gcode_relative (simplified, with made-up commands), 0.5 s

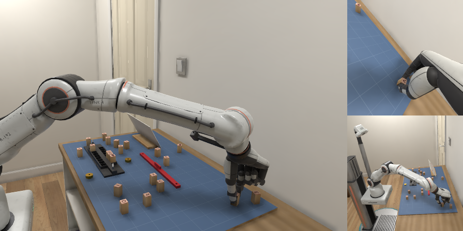R 778 -237 48, 0 1 -100, 88 48 0, 4, tips 21 47 176, 22 83 178, 9 62 93, -14 58 83, -30 58 75. Base. Camera 286 -806 489, 41 87 -26, 91 -42 3

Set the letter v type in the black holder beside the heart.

G91 G1 X-0.5 Y0.8 Z14.9 A0.0 B0.0 C0.0 S0.0
M100 (middle) 0.2 2.6 -4.1
M100 (ring) -1.0 1.9 -2.1
M100 (little) -0.6 0.9 -1.8
